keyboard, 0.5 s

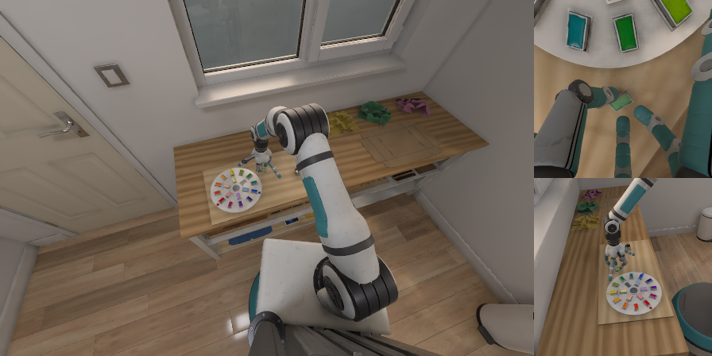R -27 834 604, 0 100 -1, 33 1 94, 29, tips 0 -22 147, 113 -37 129, 13 18 147, -13 18 147, -112 -36 131. Camera 886, 0 84 54, 100 0 0

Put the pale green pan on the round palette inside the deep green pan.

> d10 f6 w5 e1 x1
